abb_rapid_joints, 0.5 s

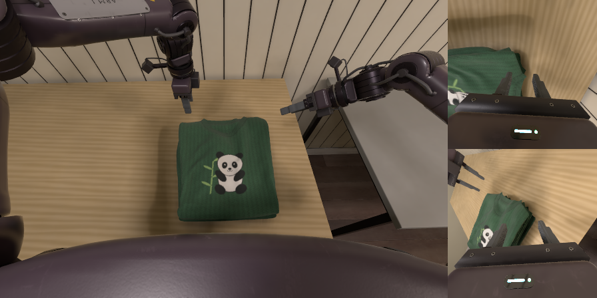R joints 59 66 -58 96 -60 23 -89, 542 -212 165, 23 71 -67, 55 -66 -51, 67. L joints 109 16 -119 72 -73 24 55, 582 114 154, 0 1 -100, 100 0 0, 44. Torso joints 710. Base. Head 0 58. Camera 125 -2 606, 53 0 -85, 0 -100 0
T_ROB_R: MoveAbsJ [58.9,66.4,-57.9,95.8,-59.7,22.8,-88.9], vmax, fine, tool0;
T_ROB_R: g_MoveTo 67.0;
T_ROB_L: MoveAbsJ [109.4,15.9,-118.9,71.9,-73.4,24.4,55.0], vmax, fine, tool0;
T_ROB_L: g_MoveTo 44.0;
Set_torso [710.0];
Set_base [0.0,0.0,0.0];
Set_head [-0.1,58.0];

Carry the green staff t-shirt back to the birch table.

T_ROB_R: MoveAbsJ [69.4,58.8,-62.9,93.7,-71.1,13.0,-99.5], vmax, fine, tool0;
T_ROB_R: g_MoveTo 57.0;
T_ROB_L: MoveAbsJ [109.0,16.6,-118.8,72.9,-73.0,23.6,55.4], vmax, fine, tool0;
Set_base [-0.1,0.0,0.0];
Set_head [-0.3,57.9];
